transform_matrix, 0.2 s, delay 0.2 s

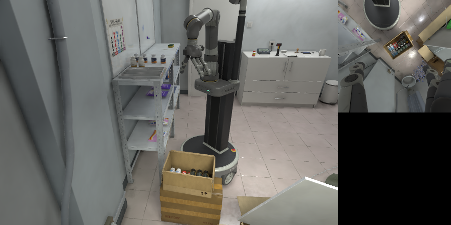R 476 224 1211, 0 0 -100, -1 100 0, 152, tips 0 -93 176, 30 124 157, 0 90 178, -30 124 157. Base. Camera 1325 1140 1577, -53 -72 -46, -80 60 -3
matrix: -1.000 -0.011 0.000 0.476 -0.011 1.000 0.001 0.224 0.000 0.001 -1.000 1.211; gripper: 0.152; thumb: 0.000 -0.093 0.176; index: 0.030 0.124 0.157; middle: 0.000 0.090 0.178; ring: -0.030 0.124 0.157
base: 0.000 0.000 0.000

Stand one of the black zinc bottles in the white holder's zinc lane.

matrix: -0.993 -0.118 -0.002 0.486 -0.118 0.993 -0.001 0.235 0.002 -0.001 -1.000 1.126; gripper: 0.138; thumb: 0.000 -0.080 0.177; index: 0.030 0.125 0.156; middle: 0.000 0.078 0.179; ring: -0.030 0.125 0.156
